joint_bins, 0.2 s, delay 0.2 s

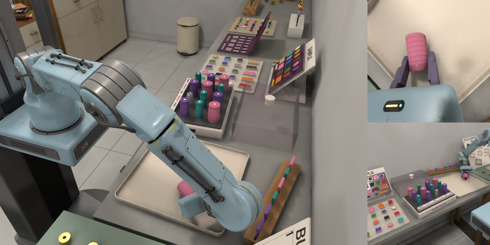R joints 28 71 22 67 -33 108 -5, 563 -98 24, -57 51 -64, 67 75 0, 37. Torso joints 537. Camera 692 -574 633, -26 75 -61, 94 33 0

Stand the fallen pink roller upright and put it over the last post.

131 111 132 144 135 112 136 0 127
